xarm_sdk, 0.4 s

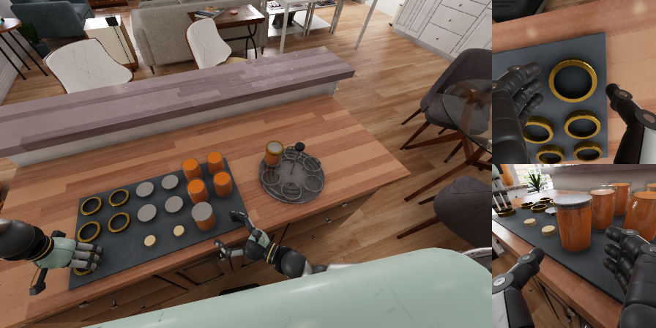R 359 6 63, 63 76 -14, 77 -64 0, 78, tips 0 -49 145, 23 47 147, 0 47 146, -23 47 147. L 351 464 51, -1 0 -100, 9 100 0, 84, tips 0 52 145, 23 -49 147, 0 -50 147, -23 -49 147. Base. Camera 125 -12 735, 58 -12 -80, -19 -98 0
right.set_servo_cartesian([358.7, 5.5, 63.5, -179.3, -82.2, 49.4])
right.set_gripper_position(528)
right.move_thumb(0.0, -48.6, 144.8)
right.move_index(23.0, 47.0, 146.7)
right.move_middle(0.0, 47.3, 146.5)
right.move_ring(-23.0, 47.4, 146.6)
left.set_servo_cartesian([351.5, 464.1, 50.7, -179.9, -0.7, 174.8])
left.set_gripper_position(564)
left.move_thumb(0.0, 51.7, 145.2)
left.move_index(23.0, -49.5, 146.9)
left.move_middle(0.0, -49.7, 147.1)
left.move_ring(-23.0, -49.5, 146.7)
base.move(0.0, 0.0, 0.0)

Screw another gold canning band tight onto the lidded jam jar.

right.set_servo_cartesian([359.4, 4.8, 63.1, -179.5, -82.2, 49.7])
right.set_gripper_position(531)
right.move_index(23.0, 46.7, 146.7)
right.move_ring(-23.0, 47.8, 146.5)
left.set_servo_cartesian([352.0, 463.4, 50.2, -180.0, -0.6, 174.7])
left.set_gripper_position(555)
left.move_thumb(0.0, 49.7, 145.2)
left.move_index(23.0, -48.5, 146.9)
left.move_middle(0.0, -49.2, 146.8)
left.move_ring(-23.0, -47.5, 146.7)
base.move(0.1, 0.1, 0.0)
